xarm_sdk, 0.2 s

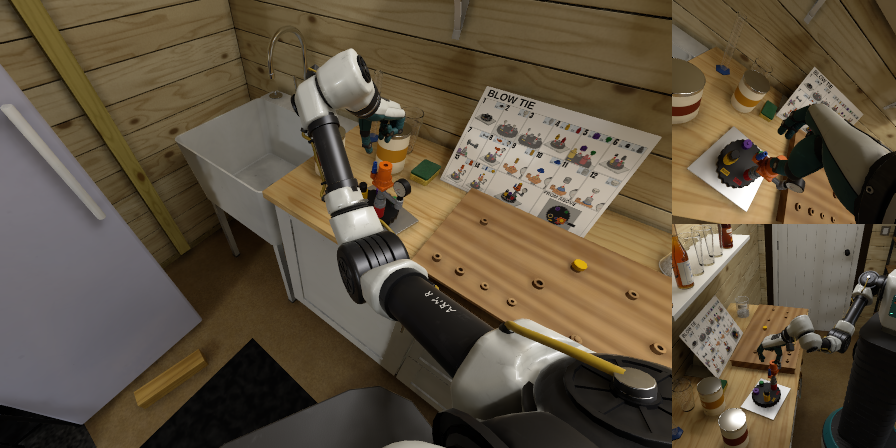R 592 -335 1162, 4 -11 -99, 42 -90 12, 39, tips 15 20 125, 24 73 125, 6 74 125, -10 40 66, -21 39 60. Base. Head -21 48. Camera 67 -32 1548, 62 -24 -75, -36 -93 0
arm.set_servo_cartesian([591.8, -335.2, 1162.2, 173.2, 0.9, 25.1])
arm.set_gripper_position(346)
arm.move_thumb(14.8, 19.8, 124.5)
arm.move_index(23.6, 73.5, 125.3)
arm.move_middle(6.1, 74.2, 125.4)
arm.move_ring(-10.0, 40.3, 65.9)
arm.move_little(-21.5, 38.7, 59.7)
base.move(0.0, 0.0, 0.0)
head.move(-21.0, 48.1)

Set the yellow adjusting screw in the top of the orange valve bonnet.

arm.set_servo_cartesian([592.1, -334.5, 1162.1, 173.1, 0.9, 25.1])
arm.move_thumb(15.0, 19.4, 124.0)
arm.move_index(23.6, 73.6, 125.3)
arm.move_middle(6.0, 74.3, 124.9)
arm.move_ring(-10.0, 40.0, 66.0)
arm.move_little(-20.7, 38.9, 60.1)
base.move(-0.4, -0.9, -0.1)
